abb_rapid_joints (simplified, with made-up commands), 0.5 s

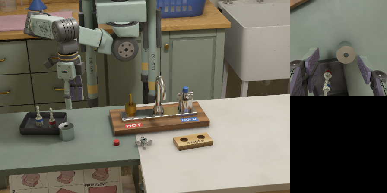R joints 81 110 -74 101 -67 101 135, 643 -203 140, 0 1 -100, 94 -34 -1, 63. Torso joints 596. Camera 2087 -123 838, -89 10 -44, 12 99 -2
MoveAbsJ [80.9,109.8,-74.2,101.3,-66.5,100.7,135.4], v10, fine, tool0;
g_MoveTo 62.8;
Set_torso [595.6];

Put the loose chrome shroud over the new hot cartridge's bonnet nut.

MoveAbsJ [82.1,106.2,-80.7,102.2,-72.4,95.4,140.5], v150, fine, tool0;
